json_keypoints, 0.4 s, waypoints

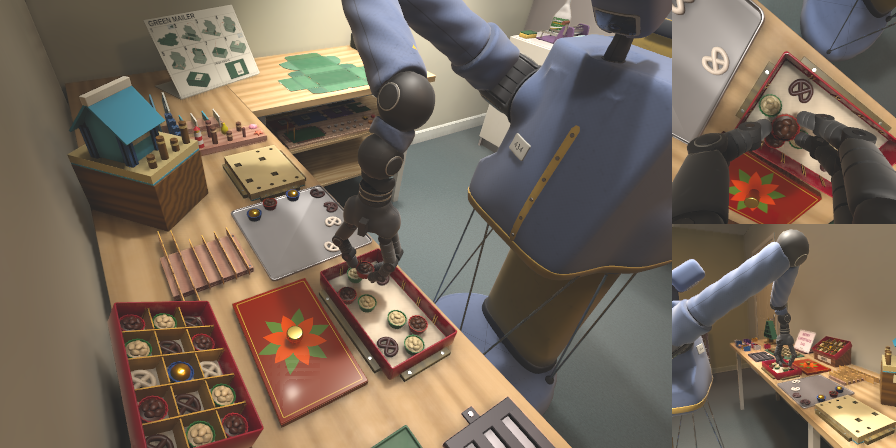R 593 84 76, 0 0 -100, -71 71 -1, 31, tips 0 -28 176, 15 26 178, -15 25 178. Base. Camera 855 599 674, -26 -71 -65, -95 31 5
{"arm": {"points": [592.7, 84.4, 196.0, 611.1, 66.0, 76.1, 575.3, 101.9, 75.8], "thumb": [0.0, -27.6, 176.4], "index": [15.2, 25.6, 178.3], "middle": [-15.2, 25.5, 178.0]}, "base": [0.0, 0.0, 0.000]}

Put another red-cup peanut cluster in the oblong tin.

{"arm": {"points": [570.3, 107.0, 194.7, 584.2, 96.2, 74.7, 556.1, 119.1, 74.8], "thumb": [0.0, -21.4, 174.5], "index": [15.2, 21.2, 176.9], "middle": [-15.2, 20.6, 176.9]}, "base": [-0.6, 0.4, 0.000]}
